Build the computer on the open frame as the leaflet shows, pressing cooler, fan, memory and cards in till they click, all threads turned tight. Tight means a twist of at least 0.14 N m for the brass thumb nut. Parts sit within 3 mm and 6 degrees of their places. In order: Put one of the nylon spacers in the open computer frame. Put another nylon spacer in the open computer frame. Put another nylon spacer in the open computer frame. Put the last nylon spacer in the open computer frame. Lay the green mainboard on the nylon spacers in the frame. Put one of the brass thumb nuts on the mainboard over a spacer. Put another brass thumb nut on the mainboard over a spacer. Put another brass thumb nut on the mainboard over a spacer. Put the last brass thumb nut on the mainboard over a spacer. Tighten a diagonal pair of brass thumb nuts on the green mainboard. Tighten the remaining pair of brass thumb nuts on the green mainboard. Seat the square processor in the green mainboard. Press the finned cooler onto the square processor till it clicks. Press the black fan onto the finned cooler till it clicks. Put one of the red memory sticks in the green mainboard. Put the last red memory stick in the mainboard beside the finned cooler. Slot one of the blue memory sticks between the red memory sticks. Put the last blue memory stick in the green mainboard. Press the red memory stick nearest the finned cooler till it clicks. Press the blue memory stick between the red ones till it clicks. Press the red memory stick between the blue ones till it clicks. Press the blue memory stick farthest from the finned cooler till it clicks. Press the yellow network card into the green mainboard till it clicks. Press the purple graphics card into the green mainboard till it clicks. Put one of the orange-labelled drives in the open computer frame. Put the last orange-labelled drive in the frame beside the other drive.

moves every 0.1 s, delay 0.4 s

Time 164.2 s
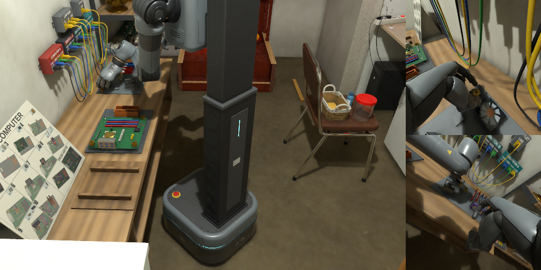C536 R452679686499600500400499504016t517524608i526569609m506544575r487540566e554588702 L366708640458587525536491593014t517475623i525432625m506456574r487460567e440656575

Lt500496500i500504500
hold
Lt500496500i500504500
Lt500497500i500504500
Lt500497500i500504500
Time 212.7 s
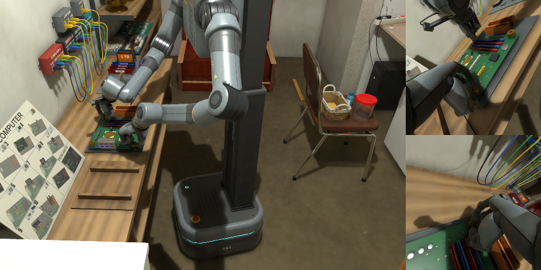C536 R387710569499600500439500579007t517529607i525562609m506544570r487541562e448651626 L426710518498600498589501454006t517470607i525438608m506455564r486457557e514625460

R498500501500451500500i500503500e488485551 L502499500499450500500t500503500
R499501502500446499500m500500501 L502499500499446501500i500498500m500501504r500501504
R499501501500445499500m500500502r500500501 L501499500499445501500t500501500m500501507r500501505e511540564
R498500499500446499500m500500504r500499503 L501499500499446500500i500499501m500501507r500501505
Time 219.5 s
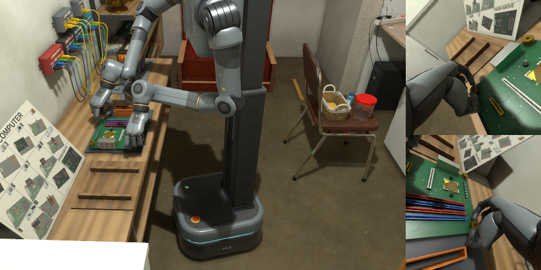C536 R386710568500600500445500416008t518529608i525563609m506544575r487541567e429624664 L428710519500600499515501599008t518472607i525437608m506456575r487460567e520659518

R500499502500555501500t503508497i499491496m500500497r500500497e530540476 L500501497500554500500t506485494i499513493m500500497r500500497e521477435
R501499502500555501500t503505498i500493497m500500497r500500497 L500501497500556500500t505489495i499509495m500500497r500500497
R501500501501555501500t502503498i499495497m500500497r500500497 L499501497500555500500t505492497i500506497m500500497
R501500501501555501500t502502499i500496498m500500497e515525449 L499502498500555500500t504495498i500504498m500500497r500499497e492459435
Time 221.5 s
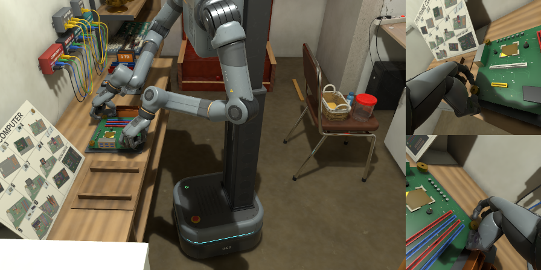C536 R386710569499600500406500466015t517524607i526568609m506544572r487540564e442641657 L428710517500600499571501570014t517475607i526433608m506456572r487460564e529652495

R499499499499500500500t502514494i499486492m500500497r500500497 L499499500500500499500t503480491i499516491m500500497
R502499500500521500500t503522490i499481488 L499500498500522500500m500500497r500500497
R502499500500540500500t503517492i499484490m500500497r500500497e531539496 L499500497500540501500t503483492i499515492m500500497r500500497
R501499500500551500500t504515494i499485492m500500497r500500497 L498500497500551500500t503486494i499512494m500500497
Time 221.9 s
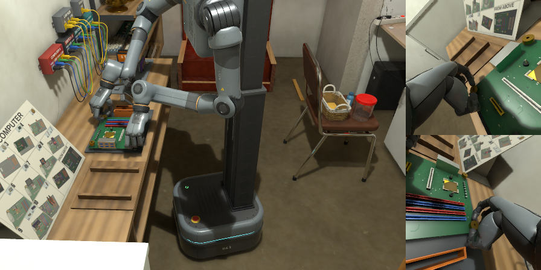C536 R385710568500600500445500416010t518527607i525563609m506544575r487540567e430624663 L428710519500600498515502599006t517470607i525439607m506456574r487460565e519659515

R501499501500555501500t504511495i499488494m500500497r500500497 L498501497500555500500t502489495i499510495m500500497r500500497
R501499501500555501500t503507497i499491496m500500497r500500497e524535465 L498501498500555500500t502493496i499507497m500500497
R501500500500555501500t503504498i500493497m500500497r500500497 L498501499500555500500t502495497i500504498m500500497r500499497
R501500500501554501500t502502499i499495498m500500497 L498501500500555500500t502497499i500502499m500500497
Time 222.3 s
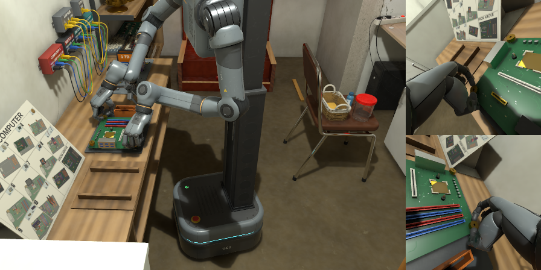C536 R386710569500600500418500443005t516531607i525561608m506544571r487540563e436631663 L428710518500600498550502586005t516469608i525438608m506456570r487460561e523657508

R502499500500554500500t502502499i500497498m500500497r500501498e512518445 L498501501500555500500t501498499i500501499e477454441
R502499500500549500500t502501499m500501498 L498501501500550500500t501499500m500499499r500499500
R502499499501540500500i500498499m500501500r500502500 L499500501501540500500i500501500m500499501r500499501
R502499500501527500500t501500500m500500502r500501502 L500500501501526499500t501498499m500500502
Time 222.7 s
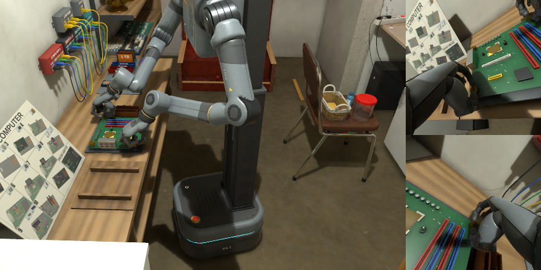C536 R386710569499600499402499520006t516530607i525561609m506544567r487540559e447647649 L427710518499600497597501523006t517470607i525438608m506456566r487459558e528646482

R501499500501513501500t501499500i500498499m500499503r500500503 L500500500501513499500t501495498i500503499m500500501
Ri500498499m500499504r500499503 L501500500m500500499r500499499
R501499499500500500500i500499499r500499503 Lt500495499i500504499
Rm500500503 Lt500495499i500505498m500500498
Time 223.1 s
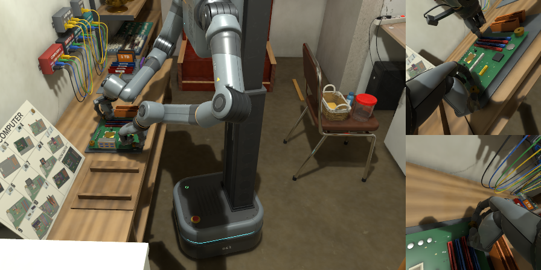C536 R387710569500600499435500576007t517529607i525562609m506545565r487542558e451652628 L426710518498600498591501460007t518470607i525438608m506455565r487458558e517628462

R501500499500499500500i500499500m500500501r500500501 L501500501500499500500t500498499i500503499m500500499
R500500500500498500500i500499500m500500498r500500498 L501500501500498500500t501500500i500500499m500500501r500501501
R500500500500494500500t500499500i500501500 L501500501500494500500t501501500i500499500
R500500500500489500500t499498500e497499514 L501500501500489500500t501502500i500498500
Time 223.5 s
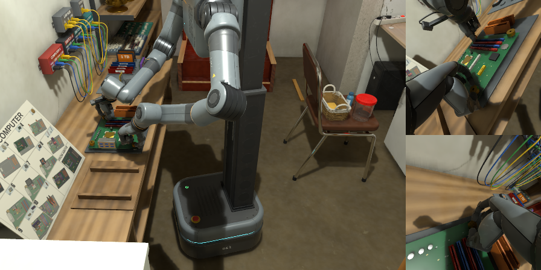C536 R387710569499600500439500580008t518528607i525562609m506543570r487541562e451652624 L426710518499600498589500454006t517469607i525438608m506456565r486457557e513624459

R499500501500477500500t499497500i500502500 L501500501499478500500t500503500i500497500
R498500501500461500500t500497500i500502500 L501500500499461501500t500503500i500497500
R499500501500451500500t500499500i500503499e491488553 L501499499499450501500e531545551
R499500501500447500500 L502499499499446501500m500500502r500500501
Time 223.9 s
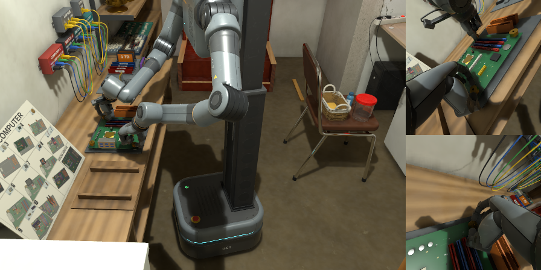C536 R387710569499600500434500576009t518528607i525563609m506543568r487541561e451652626 L426710518499600498591500460007t518470607i525437608m506456565r487458558e515626460

R498500500499445499500i500502500m500500503r500500503 L501499500499445500500t500501501i500499501m500501505r500501504e509540562
R498501500499446499500m500500505r500500504e481469545 L500500500499446500500t500501501m500500506r500501505
R497500500499446499500t500504500i500496500m500500506r500500506 L500500501499446500500t500497501i500504501m500500507r500501507
R498499499499446499500t500506499i499494498m500501503r500500503 L501500502499446500500t500494498i499505498m500500504r500501504
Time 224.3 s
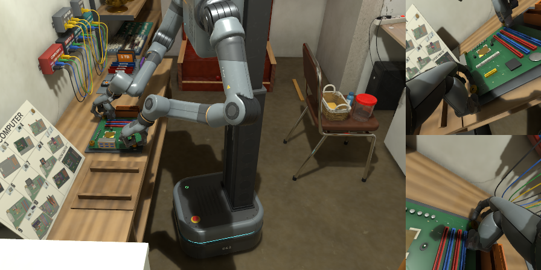C536 R386710569499600500403499526013t518525607i526566609m506543568r487541561e449650641 L427710518500600498599501517012t518473607i526434608m506456565r487458558e526640474

R498498498499451500500t500501500i500498500m500501502r500500502e467458515 L501500502499451500500t500498500i500501500m500500503r500500503e475515555
R498499498499461500500t500502499i500497499 L500500501499460500500t501497499i500503499m500500501r500500501
R497499499499478499500t501511496i499489495m500500498r500500498 L500500500499477499500t501490496i499511495m500500498r500500498
R498499499499500499500t503520491i499482489m500500497r500500497 L500500500499500499500t503481491i499518490m500500497r500500497
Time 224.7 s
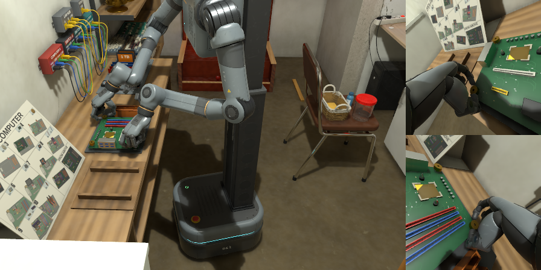C536 R386710569500600501415500448010t517527607i526565609m506543574r487540566e441638660 L428710518500600499556501583010t518473608i526435609m506456573r487459565e527655501

R499499500500522500500i499483489m500500497 L499500499500522500500m500500497
R499499500500540500500t503518492i499483491m500500497r500500497e532539495 L499500498500540500500t503485493i499515492m500500497r500500497e522491455
R499499501500551500500t504514494i499487493m500500497r500500497 L499500497500550500500t502489496i499511495m500500497r500500497
R499499502500555501500t504511495i499488494m500500497e529539474 L499501498500553500500t501492497i499509496m500500497e519478437
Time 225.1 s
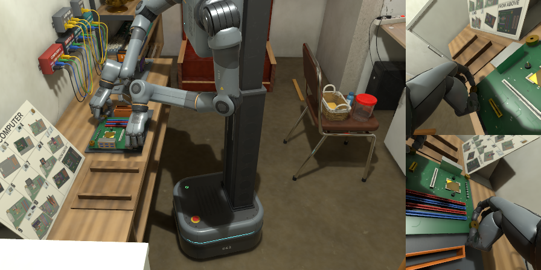C536 R386710568500600499447500415007t517529607i525562608m506544573r487541565e429623663 L428710519501600498513501599006t517470607i525438608m506456573r487460565e518659519

R500499503500556501500t504508497i499492496m500500497r500500497 L498501499500555500500t501492497i499507496m500500497r500500497
R500499502500555501500t503505498i500494497m500500497 L498501499500555500500t501494497i500506497m500500497
R501500502500555500500t502503499i499495498m500500497r500501497e515524449 L498501500500555500500t501496498i500504498m500500497r500499497e491460437
R501500502501555500500t502502499i500497498m500500497 L498501501500555500500t501497499i500503499m500500497
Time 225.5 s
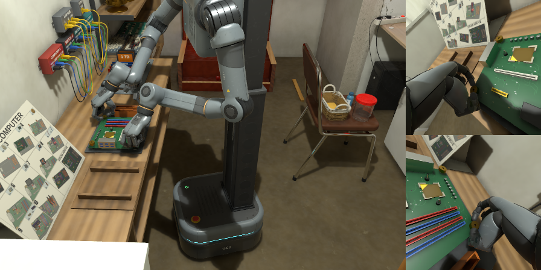C536 R386710568500600499408500460006t515530607i525562609m506544569r487541562e440637661 L428710518500600498567502575006t517470607i525438609m506456569r487460561e526656503

R501499501501549500500t500501499i500498499m500500499r500500499 L499501501501549499500t500498499i500502499m500500499r500500499
R502499500501539500500t499501500i500501500m500500502r500499501 L499500501501539499500t500500501i500501500m500500502r500501501
R502499501500521500500t499500500i500501500r500499502 L499500500501521500500t500501500i500499500r500501502
R501499501500500500500t500499500i500502500e497499501 L500500500500500500500t499502500i500498500
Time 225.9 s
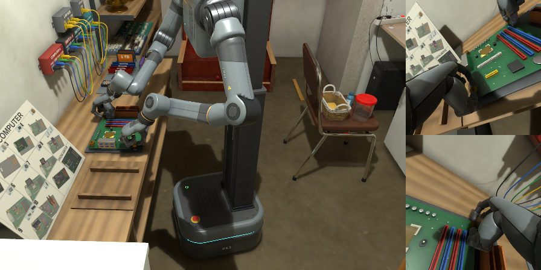C536 R386710569499600499408500540007t517530607i525562609m506544566r487541558e449650643 L427710518499600497600501503007t517470607i525438608m506456566r487459558e527642476

R499500500500478500500t500498500i500502500e494497525 L501500500500479500500t499503500i500497500
R498500500500459500500t500497500i500503500 L501499500500461500500t500503501i500497500e531537537
R499500501500449500500t500496501i500503500 L502499499500449501500t500503500i500497500
R499501501500446500500t500496500 L502499500499446501500t500501500m500500504r500500503e522544560
